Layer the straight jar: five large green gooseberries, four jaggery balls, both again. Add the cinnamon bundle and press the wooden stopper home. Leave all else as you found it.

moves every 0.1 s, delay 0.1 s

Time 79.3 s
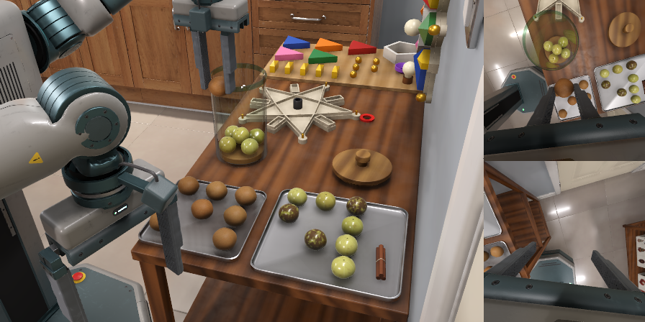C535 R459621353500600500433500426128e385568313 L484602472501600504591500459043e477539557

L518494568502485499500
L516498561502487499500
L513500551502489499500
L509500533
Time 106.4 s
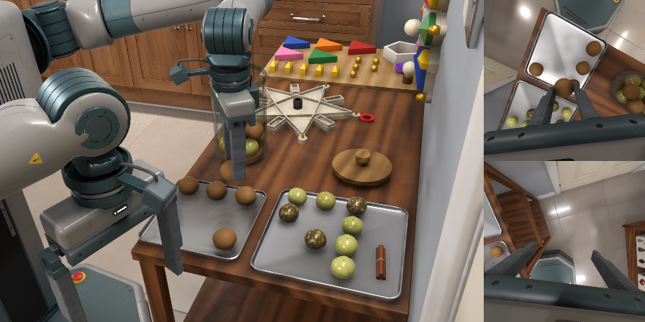C535 R459621353500600500433500426128e385568313 L490628441499600500477499597042e495569525

L499448550500515502500e489478542
L498449550500515502500
L498451552500515502500
L496455554500516502500e482478544
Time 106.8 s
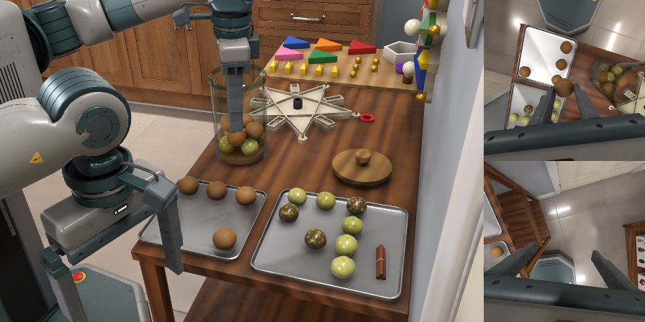C535 R459621353500600500433500426128e385568313 L490612457497600500494500600042e492563539

L494463559500516502500e479482549
L492471563500515502500e475483553
L489481566500515502500e472490556
L488490565500514502500
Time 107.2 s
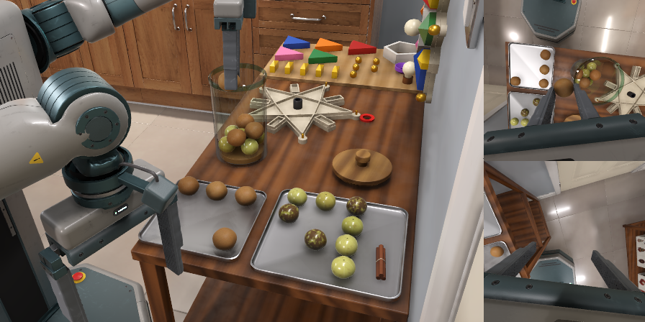C535 R459621353500600500433500426128e385568313 L489601476495600501512500599042e484557557

L488496558500513502500
L489499548501511501500
L493499532501507501500
hold
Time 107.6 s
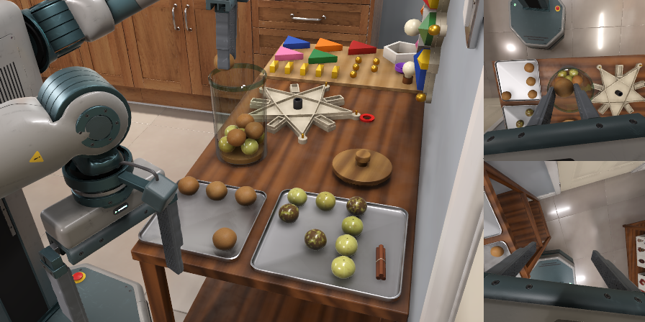C535 R459621353500600500433500426128e385568313 L486601493494600501524500597042e477560572

L497499506
hold
hold
hold
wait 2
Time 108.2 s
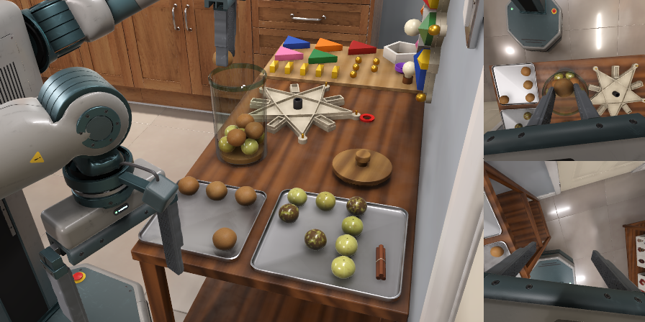C535 R459621353500600500433500426128e385568313 L485601495493600502525500597042e477561573

L499499499
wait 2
L498515499
L497533498
L497552499e501521506
L497563500e500525508
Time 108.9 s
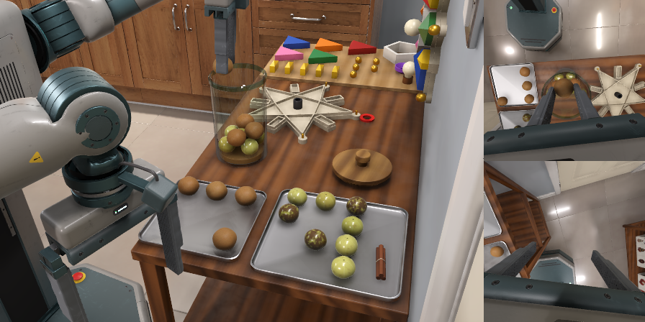C535 R459621353500600500433500426128e385568313 L485609494493600502525500597042e477564574

L497568501e499527510
L497567501
L497558500
L497547500
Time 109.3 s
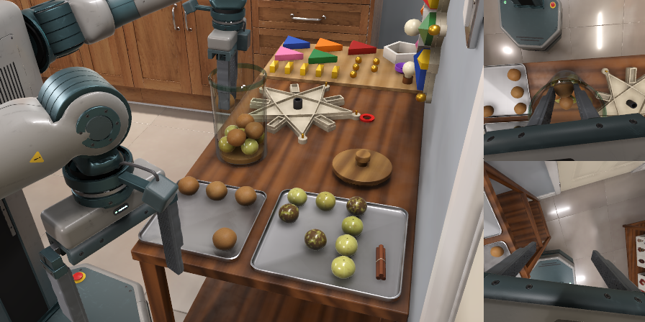C535 R459621353500600500433500426128e385568313 L485631494493600502525500597042e477573576

L498530500
L498516500500501499505
hold
hold
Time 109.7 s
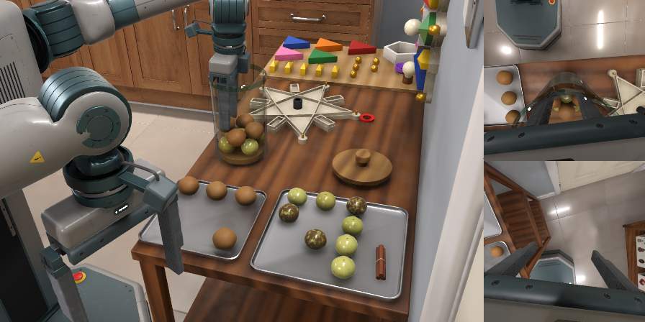C535 R459621353500600500433500426128e385568313 L485639494494600502526500597047e477576577

L498500500500500500500
hold
hold
L500481499
L501461499500500500500
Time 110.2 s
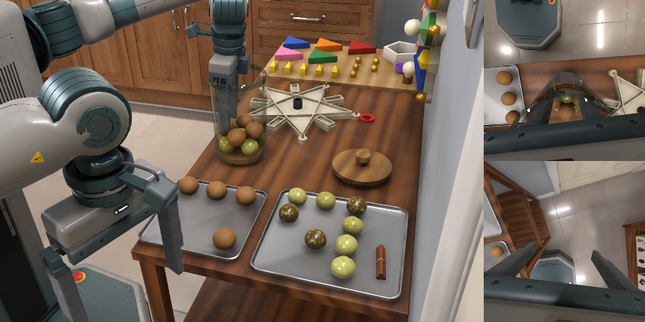C535 R459621353500600500433500426128e385568313 L484638494493600502526500597047e477576577

L501441499e501474493
L501432499
L502428499
L504429497
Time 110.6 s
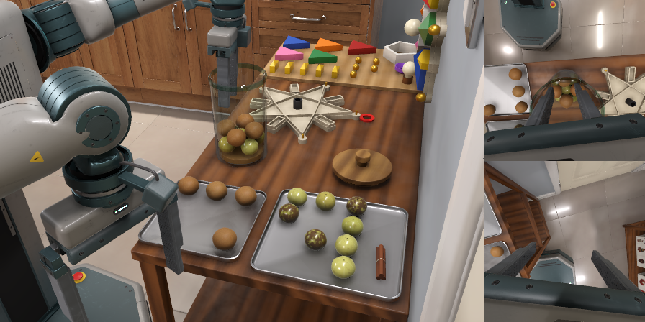C535 R459621353500600500433500426128e385568313 L485618494493600502526500597047e477568575

L512441486500497500500
L522456472500494499500e516474464
L532475459501491499500e521478455
L538491452501490498500
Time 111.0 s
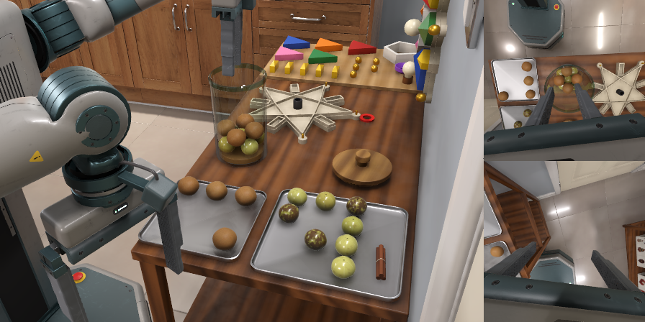C535 R459621353500600500433500426128e385568313 L491602487494600501521500598047e480559566

L539506450501490498500
L538518451500489498500
L535529453500489497500
L532537455499489497500e518511459
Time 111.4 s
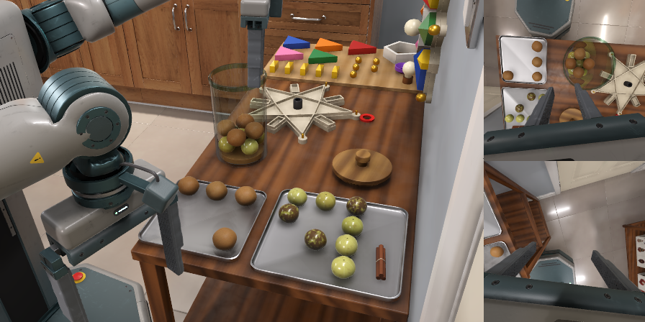C535 R459621353500600500433500426128e385568313 L504606471494600502509499600047e487558550

L529543457499490497500
L526547459499490497500
L525549460499490497500
L524550461500490497500
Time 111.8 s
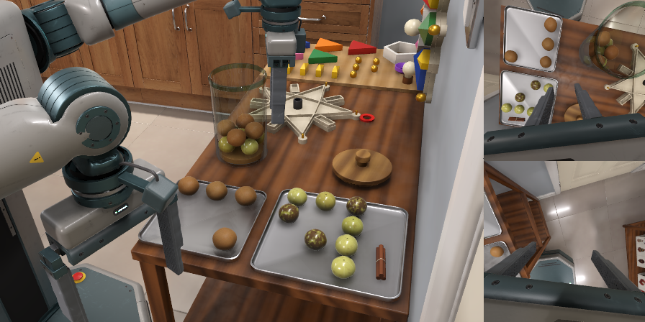C535 R459621353500600500433500426128e385568313 L512620457497600501497499600047e492563538

L523551463500490497500e512524462
L521551467499490498500e510523465
L516548475499491498500
L511542483499493498500
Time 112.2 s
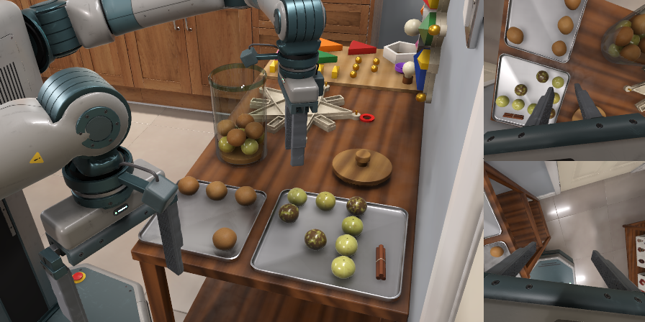C535 R459621353500600500433500426128e385568313 L519636446498600501486499599047e495570527

L505529491499495498500
hold
hold
hold
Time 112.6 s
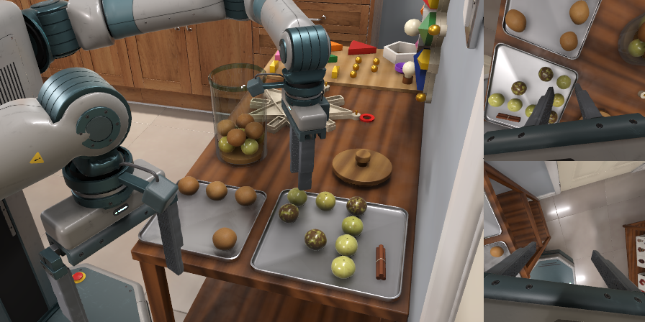C535 R459621353500600500433500426128e385568313 L521644443500600500482500598047e496574525

hold
hold
hold
L500499501
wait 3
L499512501
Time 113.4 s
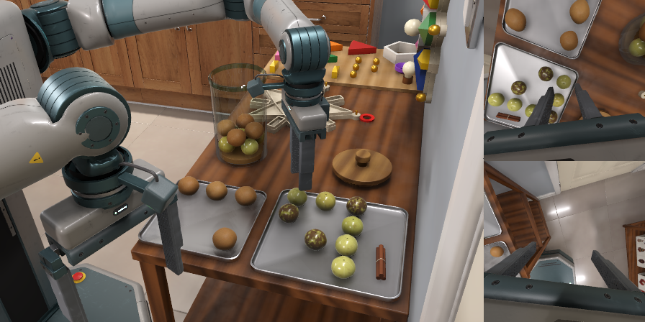C535 R459621353500600500433500426128e385568313 L521644443500600500482500598047e496574525

L498524500
L498532500
L498529500500501500500
L499520500
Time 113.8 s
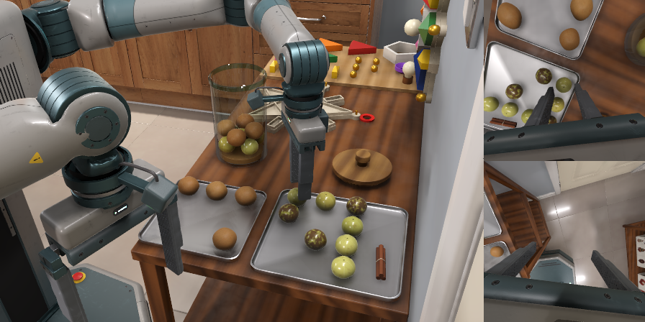C535 R459621353500600500433500426128e385568313 L521652443500600500482500598047e496579525

hold
hold
L499500501500500500497
L499499501500500500496
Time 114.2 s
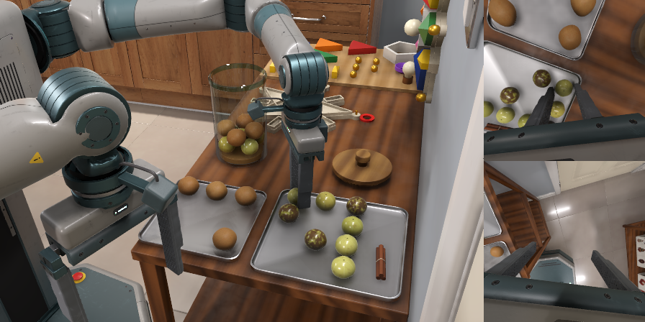C535 R459621353500600500433500426128e385568313 L521655443500600500483500599044e497580525

L499499501500500500497
hold
L499499500500500500497
hold
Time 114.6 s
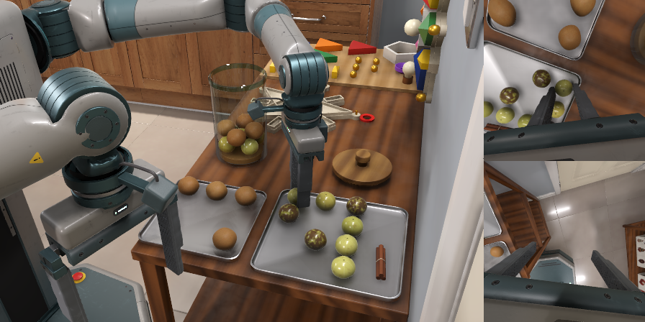C535 R459621353500600500433500426128e385568313 L521655443500600500483500599039e497580525

L499499500500500500497
hold
L499496501
L499483501e500489496
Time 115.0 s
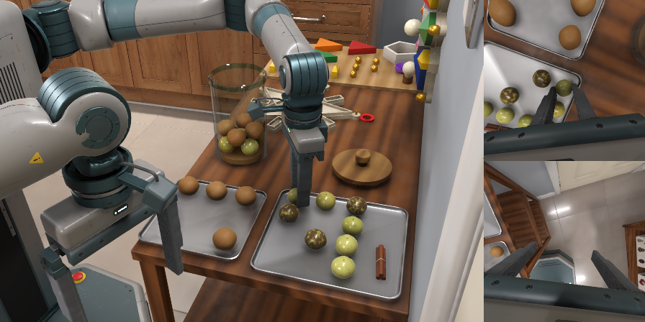C535 R459621353500600500433500426128e385568313 L521655443500600500483500599037e497580525

L499467501
L496451505500503500500
L492441511500506501500
L487438520500508501500
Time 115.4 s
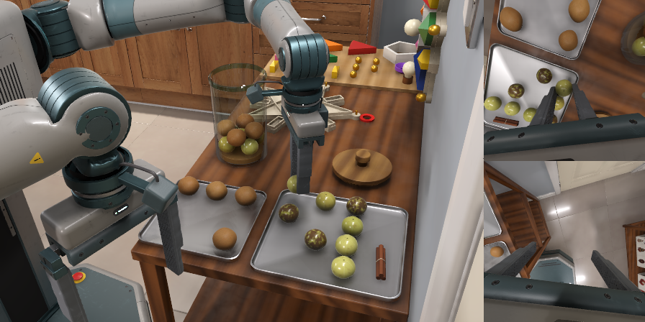C535 R459621353500600500433500426128e385568313 L520642444499600500485500599037e496573526

L482440528501509502500e492473524
L478443535501510502500e490473529
L475444538501511502500e489474530
L475445539500511502500e487476533
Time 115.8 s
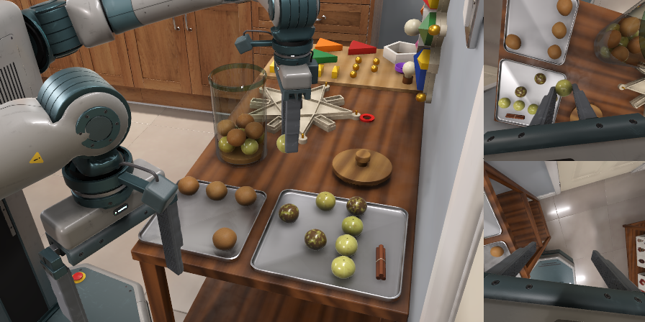C535 R459621353500600500433500426128e385568313 L514623454498600501496499600037e493564536

L474447539500510502500
L472450541500510502500
L469455544501510502500
L464464548501511502500
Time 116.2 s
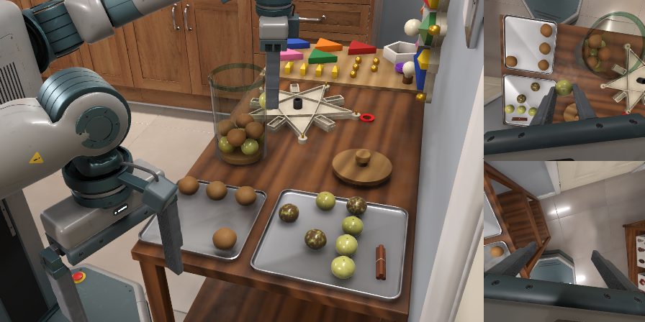C535 R459621353500600500433500426128e385568313 L506607467497600501508500600037e488558548

L461473551501511503500
L458483553500510503500e479502546
L458492552500510503500e477505547
L461497547500509502500
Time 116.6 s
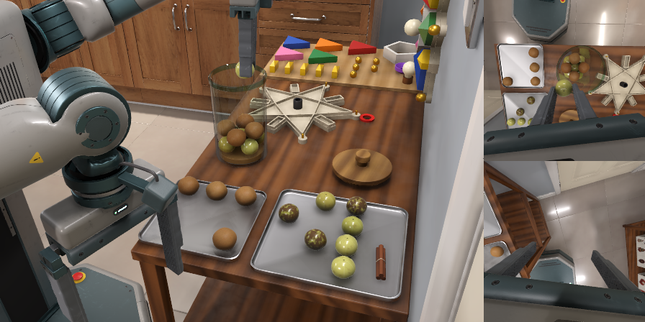C535 R459621353500600500433500426128e385568313 L494600484495600501519500598037e482558563

L467499539500507502500
L477500525
L488500513501502501500
hold
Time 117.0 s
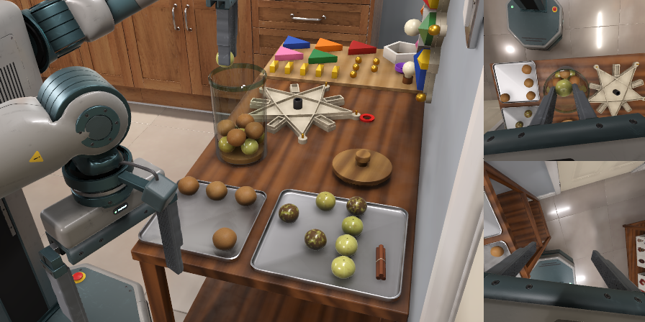C535 R459621353500600500433500426128e385568313 L486600494494600501525500597037e477560573

hold
hold
L498499500
hold
hold
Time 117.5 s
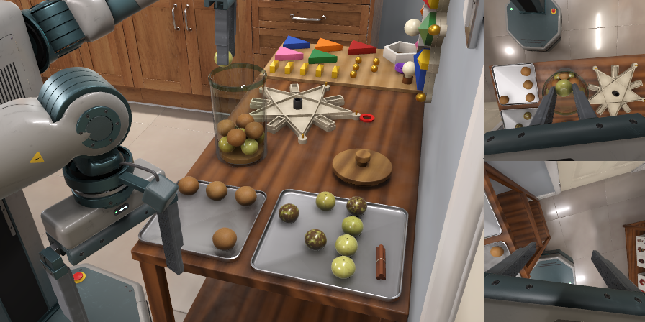C535 R459621353500600500433500426128e385568313 L486600495493600502526500597037e477560572

L498499499
hold
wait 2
L509504496
L518512493
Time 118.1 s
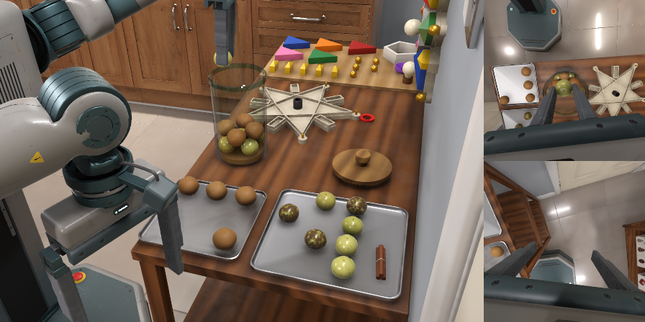C535 R459621353500600500433500426128e385568313 L485600494493600502526500597037e477560572

L520528493
L514542495
L506553497e503522504
L502557499499500500500e501523506
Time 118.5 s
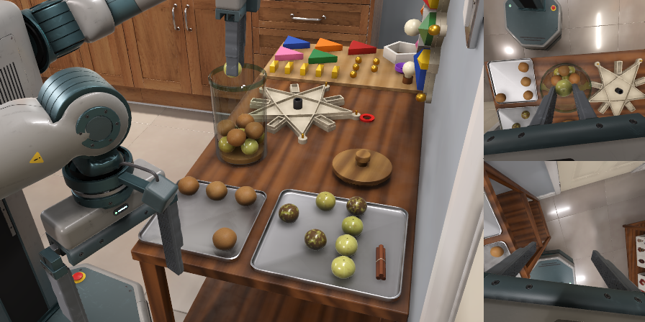C535 R459621353500600500433500426128e385568313 L491610492493600503526499597037e479565571

L500556499e501522505
L499553499
L499545499
L499536499
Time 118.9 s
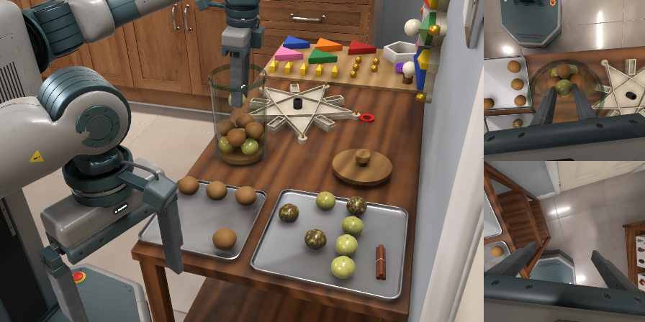C535 R459621353500600500433500426128e385568313 L492628492492600502526500597037e479572573

L499523500
L499513500500500499506
hold
hold
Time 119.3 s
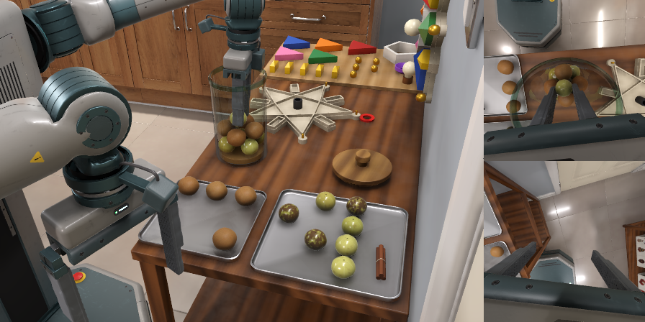C535 R459621353500600500433500426128e385568313 L492636492493600502526500597043e479575573

hold
hold
hold
L498482500
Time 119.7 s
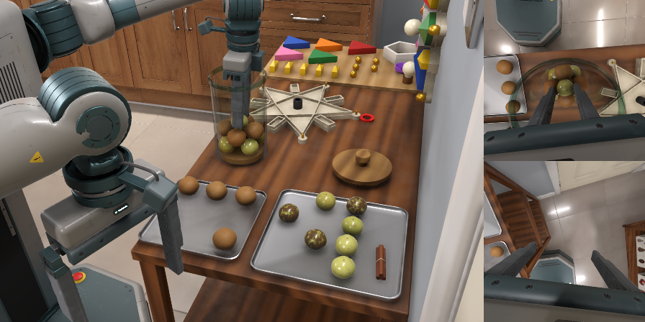C535 R459621353500600500433500426128e385568313 L492636492493600502526500597043e479575573

L498464501
L498446501e499476496
L497437502
L496433502
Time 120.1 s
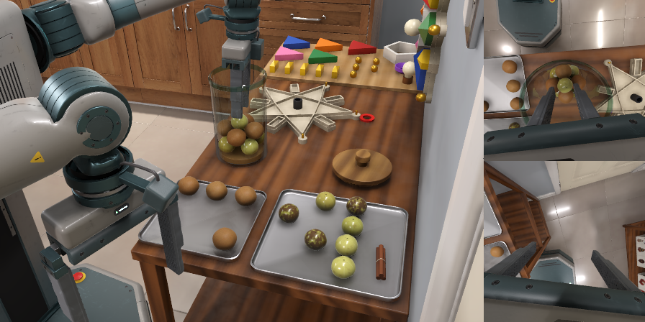C535 R459621353500600500433500426128e385568313 L492625492493600502526500597043e479569573

L498433500
L509444487500503500500
L522458472500507500500e514471464
L534478457500510499500e519473453
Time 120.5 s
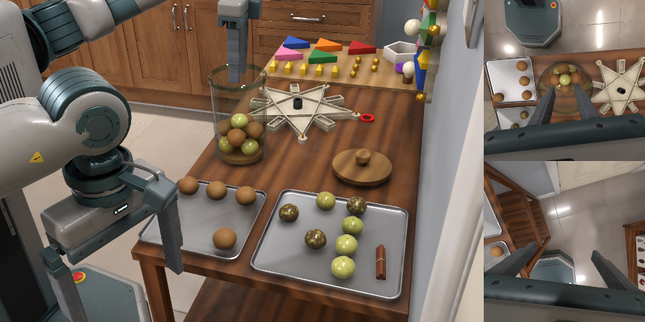C535 R459621353500600500433500426128e385568313 L493605490494600501527500596043e480561567

L540495450499511499500e521481449
L541511448499511498500e523494447
L541523450499511498505e523504448
L539533452499511497500e522512450
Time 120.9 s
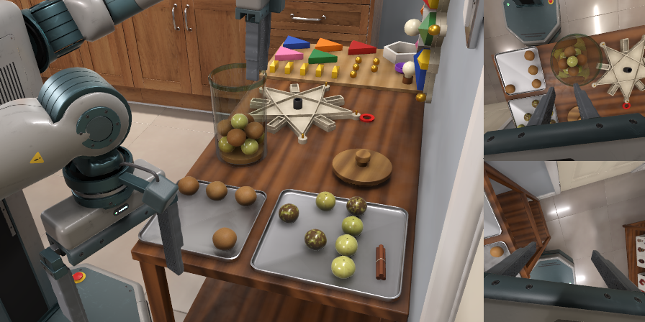C535 R459621353500600500433500426128e385568313 L505604475494600502538501592045e487556551

L538540454499511497500e520517453
L537543454498511497500e518519454
L536545455498511497500
L536545456499511497500
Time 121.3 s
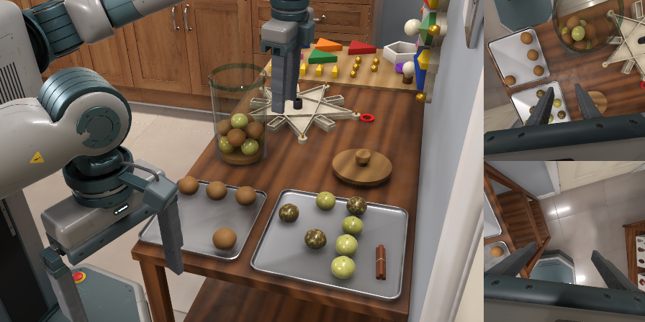C535 R459621353500600500433500426128e385568313 L517616459496600501549501587048e492561536

L535546457499511497500
L534547458499511497500
L531548461499511497500
L525546469499510498500e506525461
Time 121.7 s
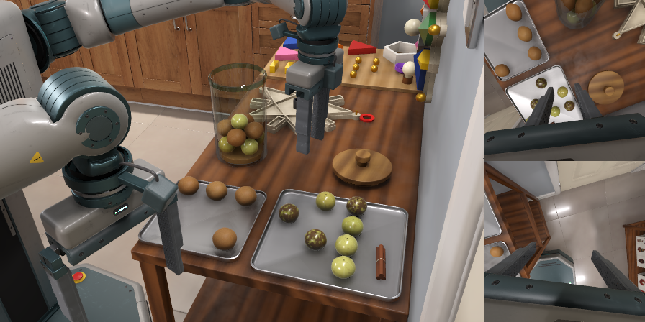C535 R459621353500600500433500426128e385568313 L528630445498600501560501580048e496569521

L517542479499508498500
L510529489499505498500
L504516496
hold
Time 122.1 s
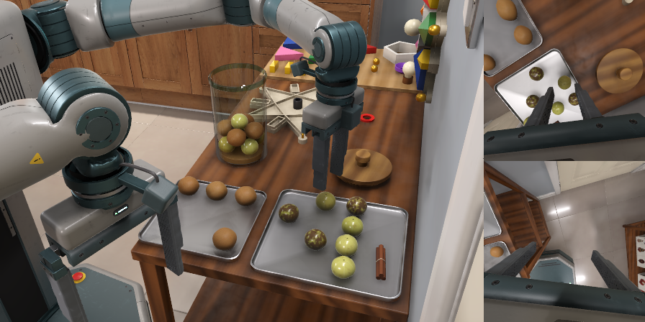C535 R459621353500600500433500426128e385568313 L534643438499600501566500575048e497575514

hold
hold
hold
hold
hold
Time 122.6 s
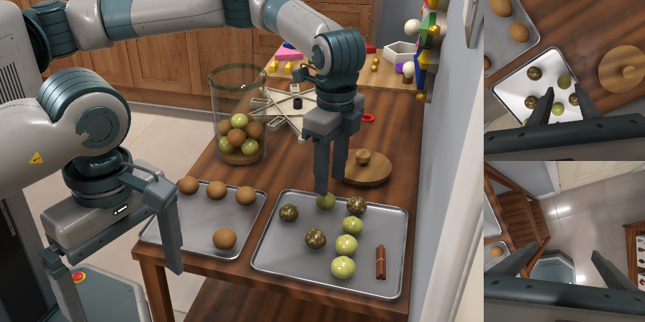C535 R459621353500600500433500426128e385568313 L534644438500600500566500575048e497575514

hold
L500499501
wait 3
L498512501500501500500
L498524501
L498531501
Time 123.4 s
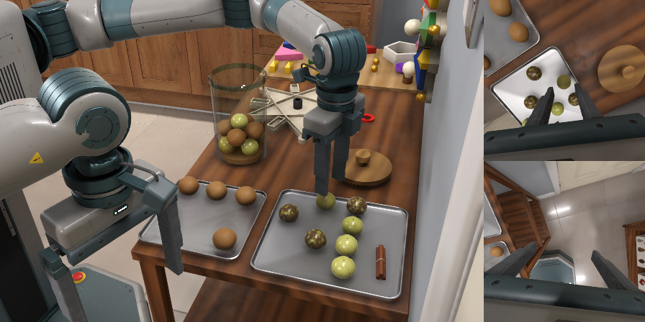C535 R459621353500600500433500426128e385568313 L534645438500600500567500574048e497577515

L499529500
L499519500
L499510501
hold
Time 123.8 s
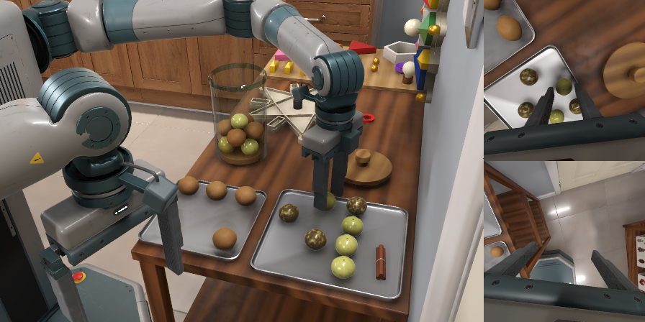C535 R459621353500600500433500426128e385568313 L534654438500600500567500574048e497581514

L499500501500500500497
L499499500500500500496
L499499500500500500497
hold
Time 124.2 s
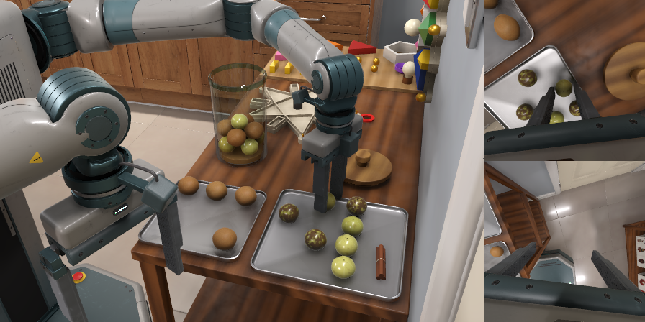C535 R459621353500600500433500426128e385568313 L534655438500600500567500574042e497581514

L499499501500500499497
hold
L499499501500500500497
hold
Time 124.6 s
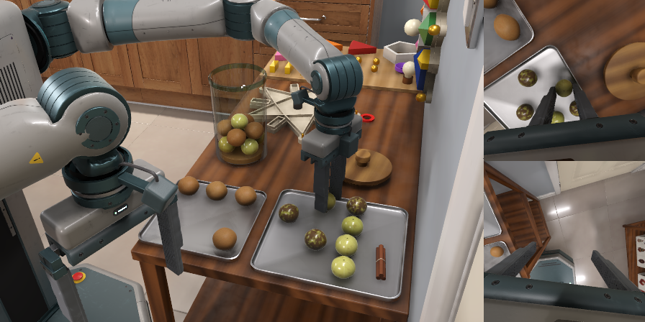C535 R459621353500600500433500426128e385568313 L534655438500600500567500574038e497581515

L499496500
L499483500e500491495
L498467501500500500497e499482497
L495451505500502500496e498474502
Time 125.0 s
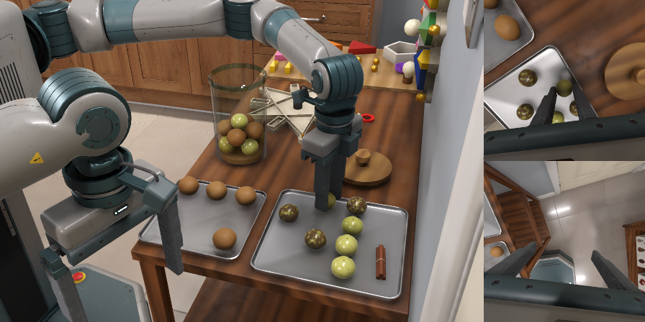C535 R459621353500600500433500426128e385568313 L534652438500600500567500574036e497579515

L490443512501504500508e497471508
L482442522501506500500e496471520
L475446531501507501500e495474528
L470450538501507501500e493477537
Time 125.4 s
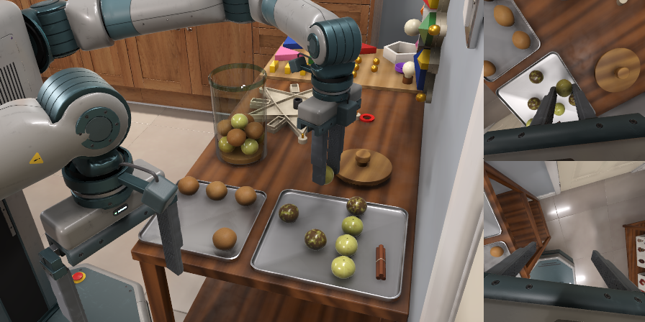C535 R459621353500600500433500426128e385568313 L531635442500600501570499571036e496569521

L467452540501507502500e491479539
L466453541502507502500e490480537
L465454542502507502500e489480535
L465455542502507502500e487481536
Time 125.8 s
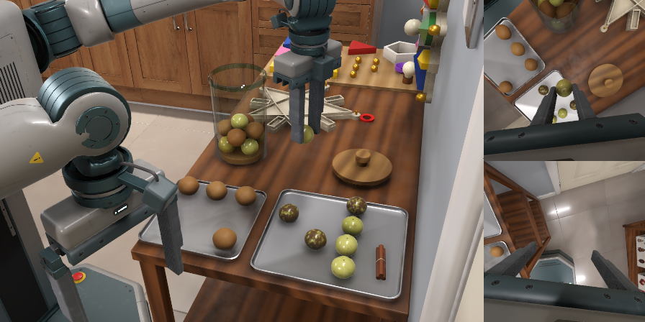C535 R459621353500600500433500426128e385568313 L521620455499600502576499565036e493562535

L465455543502507502500
L463459545502507502500
L462464547502507502500
L460473550501507502500e482494543
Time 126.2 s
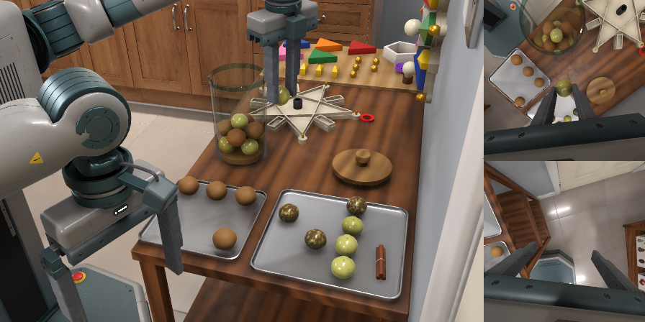C535 R459621353500600500433500426128e385568313 L510606469499600504581499559036e488557548

L459481552501507502500e480498546
L458489554502507502500e478503549
L458495553502507502500e478507546
L463498548502506502500
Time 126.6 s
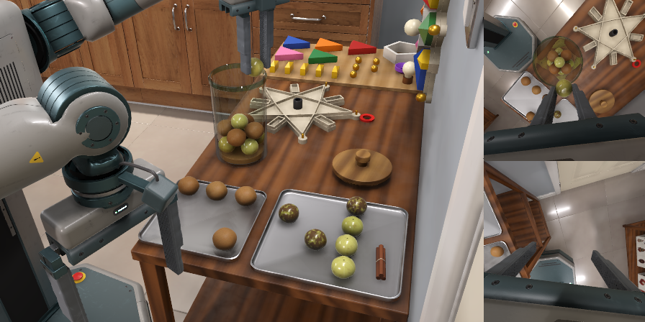C535 R459621353500600500433500426128e385568313 L498600485498600505585499553036e481557564

L469500539501505502500
L479500525
L488500513
hold
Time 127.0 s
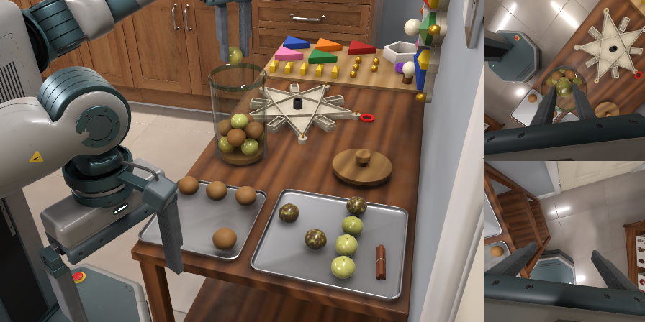C535 R459621353500600500433500426128e385568313 L489600498497600506588500548036e476560573

hold
hold
hold
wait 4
L499513500
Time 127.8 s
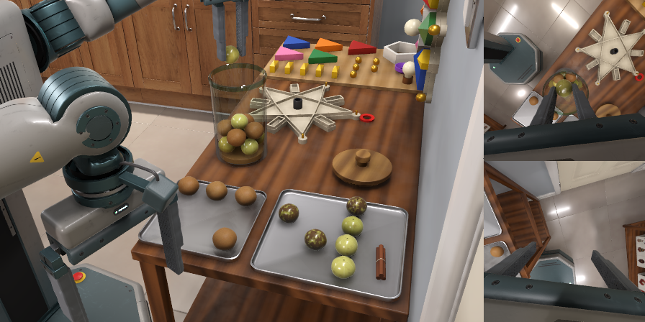C535 R459621353500600500433500426128e385568313 L489600498496600506588500548036e476560573

L499528500500500499500
L499545501
L499554502e499522509
L499558502
